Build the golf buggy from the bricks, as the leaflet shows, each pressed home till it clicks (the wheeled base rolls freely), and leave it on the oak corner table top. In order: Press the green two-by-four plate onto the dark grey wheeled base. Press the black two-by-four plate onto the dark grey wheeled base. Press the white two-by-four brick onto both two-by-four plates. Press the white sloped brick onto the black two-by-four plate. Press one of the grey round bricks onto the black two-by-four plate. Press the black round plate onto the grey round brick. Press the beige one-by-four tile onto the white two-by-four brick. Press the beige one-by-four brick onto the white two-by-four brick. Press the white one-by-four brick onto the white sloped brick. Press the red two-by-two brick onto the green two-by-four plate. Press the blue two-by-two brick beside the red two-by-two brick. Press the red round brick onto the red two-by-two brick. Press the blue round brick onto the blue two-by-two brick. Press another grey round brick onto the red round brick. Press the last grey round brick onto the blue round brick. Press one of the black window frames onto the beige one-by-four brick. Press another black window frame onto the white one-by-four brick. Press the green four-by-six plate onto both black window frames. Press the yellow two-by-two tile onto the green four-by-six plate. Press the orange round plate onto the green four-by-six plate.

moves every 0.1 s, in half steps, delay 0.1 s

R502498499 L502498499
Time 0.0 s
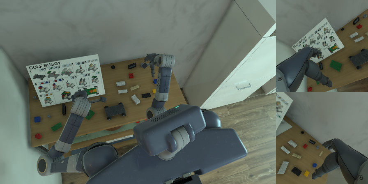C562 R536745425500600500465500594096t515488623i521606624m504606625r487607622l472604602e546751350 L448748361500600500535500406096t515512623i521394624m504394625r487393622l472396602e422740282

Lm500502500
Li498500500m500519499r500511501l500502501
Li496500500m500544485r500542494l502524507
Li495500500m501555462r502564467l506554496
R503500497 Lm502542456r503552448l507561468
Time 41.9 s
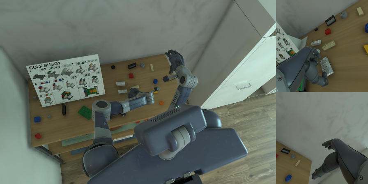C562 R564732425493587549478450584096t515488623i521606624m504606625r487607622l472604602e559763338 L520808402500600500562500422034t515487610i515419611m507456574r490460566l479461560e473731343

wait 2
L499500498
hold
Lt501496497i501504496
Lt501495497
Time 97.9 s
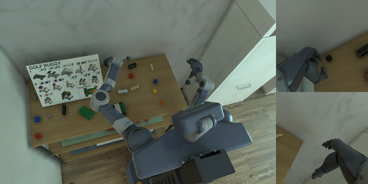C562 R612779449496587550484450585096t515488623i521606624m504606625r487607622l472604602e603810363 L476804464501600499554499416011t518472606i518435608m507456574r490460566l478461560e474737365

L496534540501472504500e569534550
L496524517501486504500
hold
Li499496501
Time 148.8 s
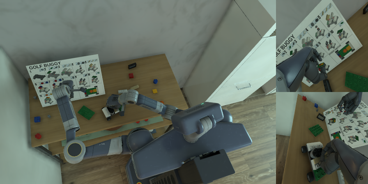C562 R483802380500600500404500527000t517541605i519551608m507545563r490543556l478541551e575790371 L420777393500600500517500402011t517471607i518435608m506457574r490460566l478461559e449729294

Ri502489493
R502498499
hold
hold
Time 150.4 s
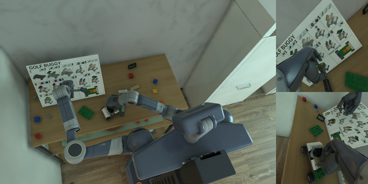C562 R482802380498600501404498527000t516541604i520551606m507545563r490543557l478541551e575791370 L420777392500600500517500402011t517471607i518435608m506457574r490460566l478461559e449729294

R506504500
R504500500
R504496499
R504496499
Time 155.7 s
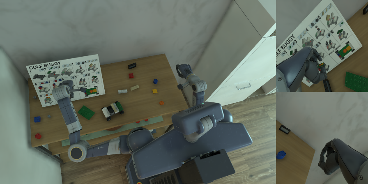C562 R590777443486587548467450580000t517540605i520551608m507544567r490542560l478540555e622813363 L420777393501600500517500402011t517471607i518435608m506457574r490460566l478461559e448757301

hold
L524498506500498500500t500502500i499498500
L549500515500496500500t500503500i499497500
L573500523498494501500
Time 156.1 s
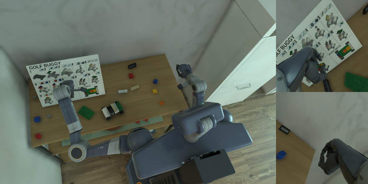C562 R590777442486587548467450580000t517540605i520551607m507544567r490542560l478540555e622813363 L423777394500600500518500402012t517472607i517434608m506457574r490460566l478461559e448758301

L591502529498490501500
L604504534500490500500e499502520
L609506537502490499500e498498529
L609508537500490500500e498496539
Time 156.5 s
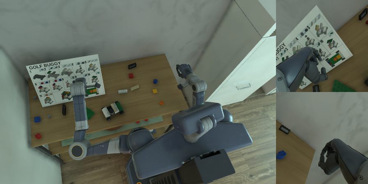C562 R590777443486587548467450580000t517540605i520551607m507544567r490542560l478540555e622813363 L444778401500600500525500403015t517474607i517432608m506456574r490460566l478461559e448759305

L611510536500492500500e500498549
L611512536500492500500e502496559
R502500499i500498499 L608516535500490500500e506494569
L608518535500490500500e510496575
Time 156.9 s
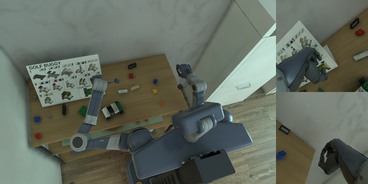C562 R590777443486587548467450580000t517540605i520551607m507544567r490542560l478540555e622813363 L468781409500600499532500405015t517474607i517432608m506456574r490460566l478461559e449758318

L608522535500492500500e517496581
L606526535500492500500
L606532534500490500500
L603542532500490500500e540508585
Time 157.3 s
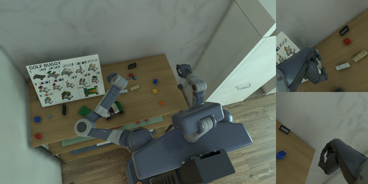C562 R590777443486587548467450580000t517540605i519551607m507544567r490542560l478540555e622813363 L492787417499600499538500408015t517474607i517432608m506456574r490460566l478461559e454758338

L596550531502492499500
L581560526502492499500
L563566518500492500500
L536560509
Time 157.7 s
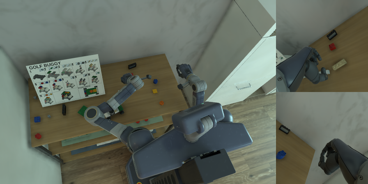C562 R590777443486587548467450580000t517540605i519551607m507544567r490542560l478540555e622813363 L511799424500600500545500411015t517474607i517432608m506456574r490460566l478461559e464763352

L517546504e510518505
L506524500
L501506497
hold
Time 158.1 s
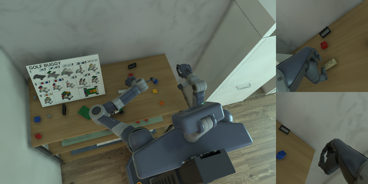C562 R590777443486587548467450580000t517540605i519551607m507544567r490542560l478540555e622813363 L515808425499600499546500411015t517474607i517432608m506456574r490460566l478461559e466766352

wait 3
L499498498
L497498499
hold
hold
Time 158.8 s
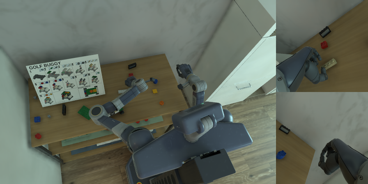C562 R590777443486587548467450580000t517540605i519551607m507544567r490542560l478540555e622813363 L514808425500600500546500411015t517474607i517432608m506456574r490460566l478461559e466766352

L501498497
hold
L501506497t500495500i500505500
L505518496500498500500
L505524496i500505500
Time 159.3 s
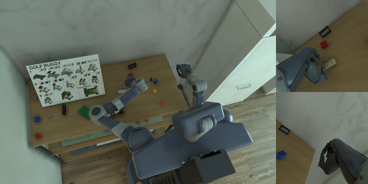C562 R590777443486587548467450580000t517540605i519551607m507544567r490542560l478540555e622813363 L514809425500600500546500411012t517472607i517434608m506457574r490460566l478461559e466766352

L503520497i501506500
L501514497
Lt500499500i501506500
Lt500497500i500506500
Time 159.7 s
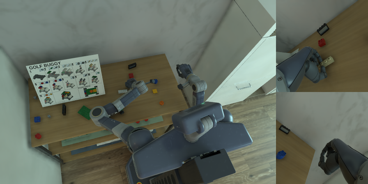C562 R590777443486587548467450580000t517540605i519551607m507544567r490542560l478540555e622813363 L515813424500600500546500411006t517469607i518440608m506457574r490460566l478461559e466769351

Lt500501499i500501499
Lt501496497i501505496m500500498r500500499l501500499
Lt501490494i502510493m500500497r500500497l501500497
Lt502486493i503512492m500500497
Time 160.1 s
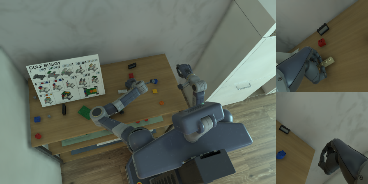C562 R590777443486587548467450580000t517540605i519551607m507544567r490542560l478540555e622813363 L515813424500600500546500411004t518469606i518442608m506457573r490460566l479461559e466769351

L499494498t501488494m500500497r500500497l501500497
L499486498t501487494i501515492m500500497r500500497l501499497
L498474494500504500500m500500497
L493458488500512500500t503487493m500500497r500500497l500500498e480478488
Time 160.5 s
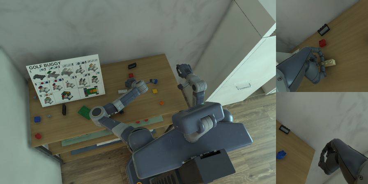C562 R590777443486587548467450580000t517540605i519551607m507544567r490542560l478540555e622813363 L515811424500600499546500411003t517467607i524442608m506456569r491460562l480461555e466768351

L483450474500528500500m500500497r500500497l500500498e462474463
L470450456500548500500e445478427
L460458443499562498500m500500497r499499498l500499498e441486399
L456468438499566498500e446488386
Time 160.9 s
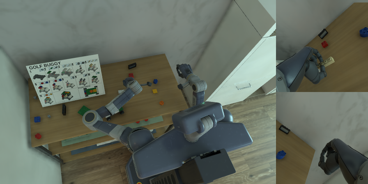C562 R590777443486586548467450580000t517540605i519551607m507544567r490542560l478540555e622813363 L509800415500600499513499401003t517467607i520442609m506456566r490460558l479460552e455763337

L454476437500568500500
Ri500499499 L454484437500568500500i501515490m500499498r500499499l500499499
L455488436499566498500
L455490436499566498500
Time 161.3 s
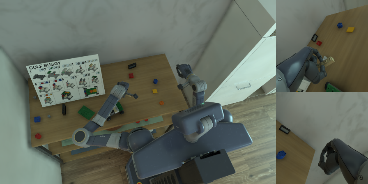C562 R590777443486586548467450580000t517540605i519552607m507544567r490542560l478540555e622813363 L498796401499600500463499407003t518467607i520442609m506456563r490459557l478459551e449762313

L455494436499568498500r500499499l500499500
L456500438499568498500
L461506444499562498500
L467510455497552499500e502504488
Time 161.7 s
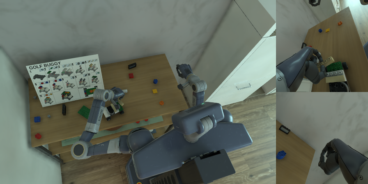C562 R590777443486587548467450580000t517540605i519552607m507544567r490542560l478540555e622813363 L489796388500600501423500436004t518467607i520442609m506455563r490458556l478458551e450766302

L479508469497536499500e499498498
L492504486498516501500
L500502496498504501500
L502500499
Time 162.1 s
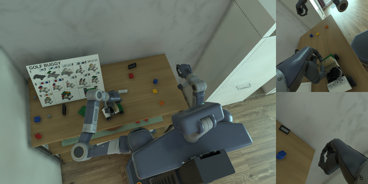C562 R590777443486587548467450580000t517540605i519552607m507544567r490542560l478540555e622813363 L486797384500600500414500450004t518467607i520442609m506455563r490458556l478458551e450766301

hold
L502500499499500498500
L504506500499498496500
L504508500498498494500
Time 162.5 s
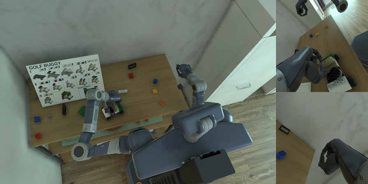C562 R590777443486586548467450580000t517540605i519552607m507544567r490542560l478540555e622813363 L486798385502600499414501449004t518467607i520442609m506455563r490458556l478458551e450767302

L502506499
L501504497
L501504497
hold
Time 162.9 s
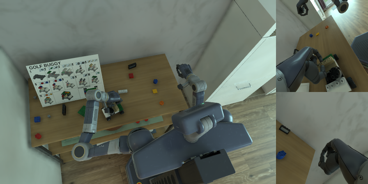C562 R590777443486587548467450580000t517540605i519552607m507544567r490542560l478540555e622813363 L486799385503600499414502449004t518467607i520442609m506455563r490458556l478458551e451768302

L502500499
hold
hold
L502504499
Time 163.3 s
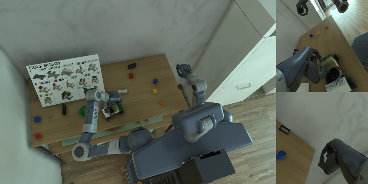C562 R590777443486586548467450580000t517540605i519552607m507544567r490542560l478540555e622813363 L486799385503600498414502449004t518467607i520442609m506455563r490458556l478458551e451768302

L502508499t503484491i502517488r500499499
L499510498i502518488
L499512498t504483491
L501514497
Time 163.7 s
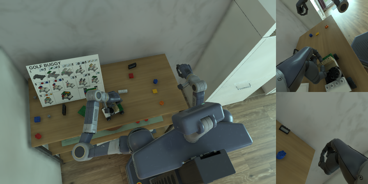C562 R590777443486586548467450580000t517540605i519552607m507544567r490542560l478540555e622813363 L486800385503600499414502449004t518467607i519441609m506455563r490457556l478458551e451768302

L501518497
hold
L499514498t501483490
Ri501498500 L499510498
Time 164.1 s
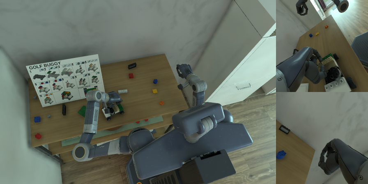C562 R590777443486586548467450580000t517540605i519552607m507544567r490542560l478540555e622813363 L486801385504600499414503449004t518467606i519441608m506455563r490457556l478458551e451769301

L499506498
hold
Ri500498499 L499506498
hold
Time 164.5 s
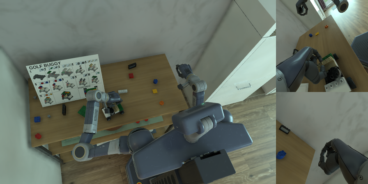C562 R590777443486587548467450580000t517540605i520551608m507544567r490542560l478540555e622813363 L486801385503600499414502449004t518467606i519441608m506455563r490457556l478458551e451769301

hold
hold
L500502500t501490495i501511494
L500500500t500499500i500501500
L500498500t500501500i500499500
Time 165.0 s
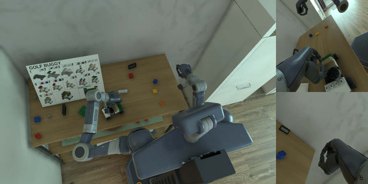C562 R590777443486586548467450580000t517540605i520551608m507544567r490542560l478540555e622813363 L486800385503600498414502449004t517467607i518441608m506455563r490457556l478458551e451769302

L500496500t500504501i500497500
Lt500505500i500496499
L501496497t500507500i500492499m500501502r500501502l500501501
L501494497i499493499m500501506r500502504l500502503
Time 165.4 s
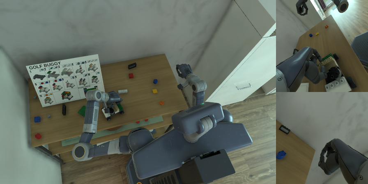C562 R590777443486587548467450580000t517540605i520551608m507544567r490542560l478540555e622813363 L486800385503600498414502449010t518472607i518438608m506455563r490457556l478458551e451768302

L502492499t499502499i499495500m500501508r500501503l501502506
L502486499m500501507r500501506l500501504
L503478501500498500500m500500505l500500502e493480505
L505470513501482502500m500500503l500500502
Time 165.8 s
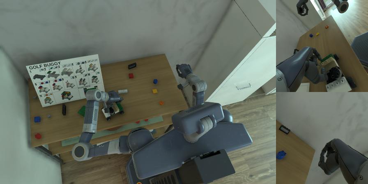C562 R590777443486587548467450580000t517540605i520551608m507544567r490542560l478540555e622813363 L486798385503600498414502449015t517475606i517431608m506457571r490459561l478460556e450766302

L509468529501464502500m500499502r500500502
L513476544501450502500r500500502
L516488556501440502500l500500501
L515498561501434502500r500500502e492476524
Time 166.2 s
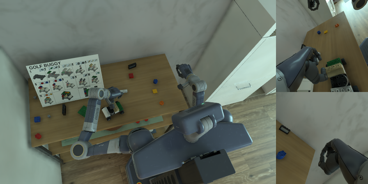C562 R590777443486586548467450580000t517540605i520551608m507544567r490542560l478540555e622813363 L488792393502600499433501425016t517475606i517431608m506456574r490459565l478460558e449762305

L516504562501432502500l501500501e493472537
L518512562501434502500e496478551
L518524562501434502500e502484564
L515540561501434504500l500501501
